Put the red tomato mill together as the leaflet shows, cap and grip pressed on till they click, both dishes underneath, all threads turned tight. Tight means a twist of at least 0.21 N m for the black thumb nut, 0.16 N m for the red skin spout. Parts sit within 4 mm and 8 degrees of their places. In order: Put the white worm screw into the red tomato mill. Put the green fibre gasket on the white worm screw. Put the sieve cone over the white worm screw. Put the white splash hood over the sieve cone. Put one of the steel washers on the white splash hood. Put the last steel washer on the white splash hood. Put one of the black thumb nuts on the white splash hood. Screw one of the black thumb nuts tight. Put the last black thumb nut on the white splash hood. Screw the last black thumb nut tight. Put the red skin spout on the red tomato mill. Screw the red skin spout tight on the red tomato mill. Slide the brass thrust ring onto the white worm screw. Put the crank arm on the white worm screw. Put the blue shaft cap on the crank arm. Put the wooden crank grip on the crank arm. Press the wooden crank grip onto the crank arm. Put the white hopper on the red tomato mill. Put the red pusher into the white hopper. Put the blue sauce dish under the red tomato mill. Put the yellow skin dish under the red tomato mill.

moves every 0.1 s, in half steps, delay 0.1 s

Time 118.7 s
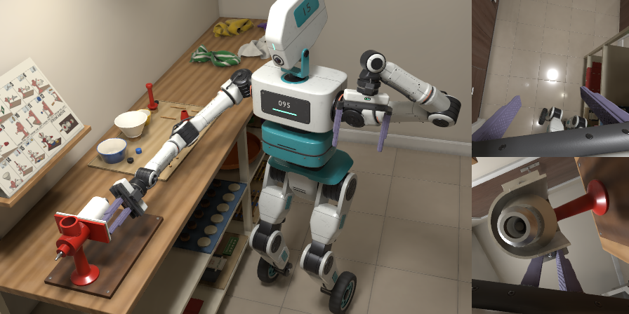C534 R383772561465502406547587484026e436773693 L580738599483595476402485510128e650720616

hold
R507500517
R517500539500500500510
R518494564
R519480580503500503500e496554573
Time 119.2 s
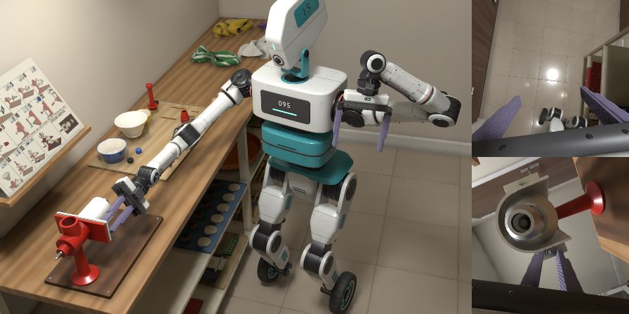C534 R385772564465502406548586484026e437779697 L580738599483596476402485510128e650720616

R518470589509500508500e480530584
R516460589514498512500
R514458590521496514500
R512460591527494519500
R513464593529492520500
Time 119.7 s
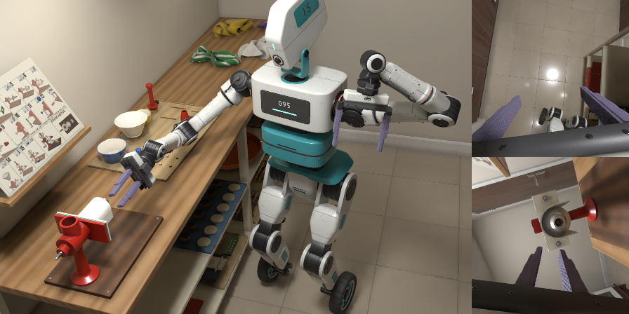C534 R389764588465509407540591494036e432786718 L580738599483596476402485510128e650720616

R511468593529492520500e458432593
R509470596529492518500
R507470596529490518500
R506472597529490518500
R504474599529490518500
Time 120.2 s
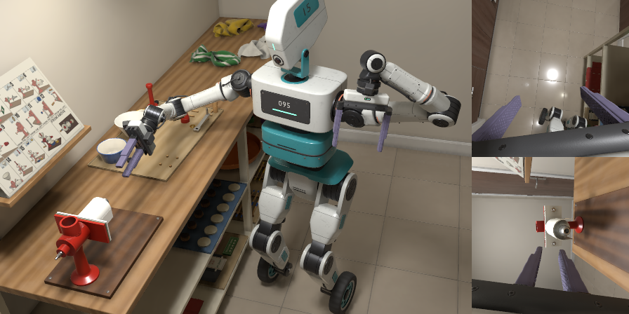C534 R391754614468527409522595521036e422769742 L580738599483596476402485510128e650720616

R505476601529488518500
R505478601527488519500
R503480602526488517500
R503482602528488516500
R502484600528486516500
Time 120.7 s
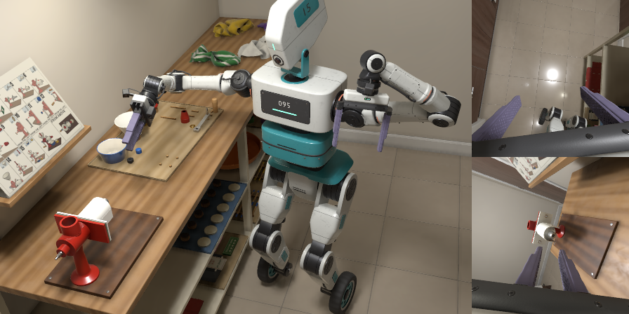C534 R392748642469544415502589545036e425750766 L580738599483596476402485510128e650720616

R501486594525486513500
R498490574518490511500
R500494552513494507500
R500498527507496502500
hold
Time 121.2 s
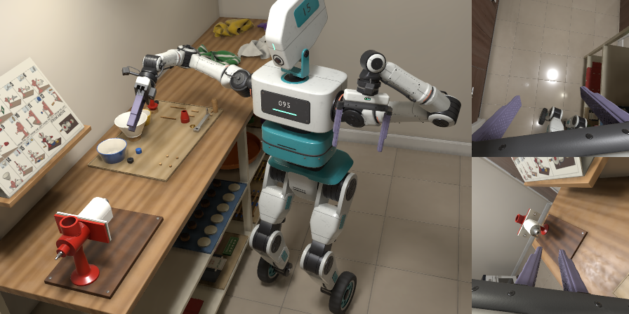C534 R393745663471556422486578561036e436731783 L580738599483595476402485510128e650720616

R498500501
hold
B499500500
B490500500
B476500500
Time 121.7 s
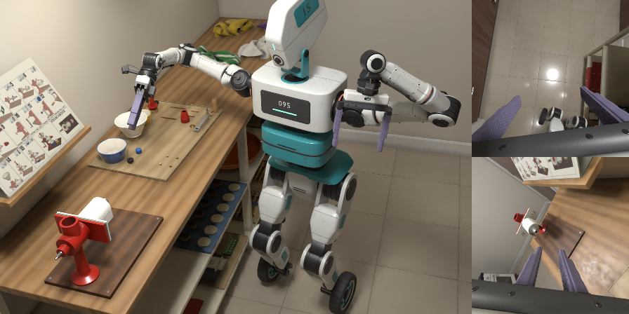C534 R393745665472557423486577562036e436731783 L580738599483596476402485510128e650720617

B461500501
B453500501
B454500500
B464500500
B480500500
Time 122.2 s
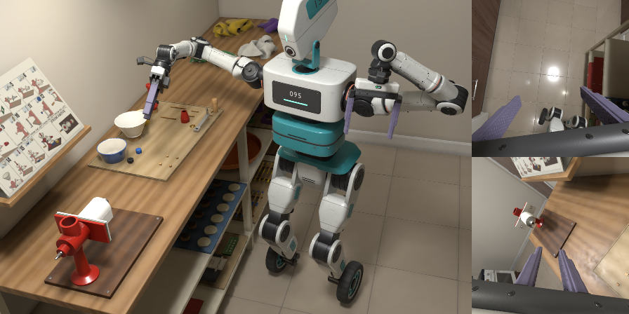C534 R405744683472557423486577562036e448731799 L593737617483595475402485510128e661720633

hold
hold
hold
hold
hold
